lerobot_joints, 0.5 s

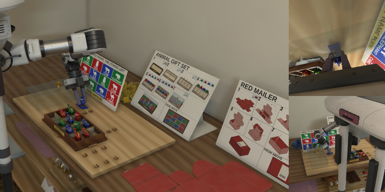R joints 42 100 -118 117 -95 89 -3, 625 -29 45, -11 -47 -88, 97 -23 0, 23. Torso joints 673. Base. Camera -499 -1272 913, 71 55 -44, 63 -77 5
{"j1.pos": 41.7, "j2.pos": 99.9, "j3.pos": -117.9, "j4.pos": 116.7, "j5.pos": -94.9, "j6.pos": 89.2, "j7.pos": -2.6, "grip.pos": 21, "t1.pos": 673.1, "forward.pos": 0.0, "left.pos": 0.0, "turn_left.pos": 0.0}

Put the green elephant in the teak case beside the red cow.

{"j1.pos": 41.7, "j2.pos": 100.3, "j3.pos": -117.5, "j4.pos": 116.9, "j5.pos": -94.4, "j6.pos": 89.5, "j7.pos": -2.7, "grip.pos": 36, "t1.pos": 673.1, "forward.pos": 0.0, "left.pos": 0.0, "turn_left.pos": 0.0}
